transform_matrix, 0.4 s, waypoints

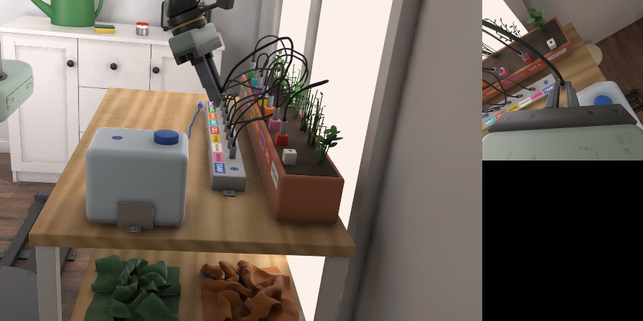R 601 -321 216, 44 -15 -89, -40 -91 -4, 13. Base. Camera 540 -1276 470, 12 92 -37, 99 -9 10
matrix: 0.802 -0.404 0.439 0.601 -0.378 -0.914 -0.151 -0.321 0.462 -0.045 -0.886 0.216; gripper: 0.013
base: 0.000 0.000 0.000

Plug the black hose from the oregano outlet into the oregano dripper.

matrix: 0.712 -0.372 0.595 0.682 -0.297 -0.928 -0.225 -0.343 0.636 -0.016 -0.771 0.207; gripper: 0.000
